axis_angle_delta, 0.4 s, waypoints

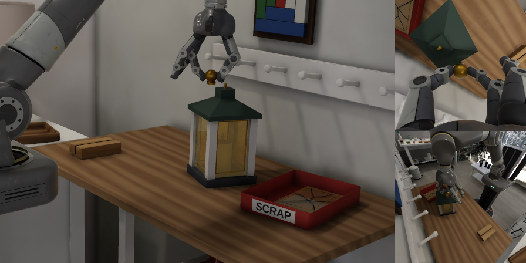R 711 66 278, 0 1 -100, -57 82 1, 27, tips 0 -26 175, 30 95 176, 0 24 177, -30 103 174. Camera -472 -1190 561, 65 72 -25, 75 -66 4

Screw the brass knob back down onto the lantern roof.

position: -0.5 -3.6 2.5; rotation: -0.01 -0.01 1.00 16.7; gripper: 1.1; thumb: 0.0 1.6 -0.6; index: 0.0 0.0 0.0; middle: 0.0 -2.5 -1.0; ring: 0.0 0.5 -0.4
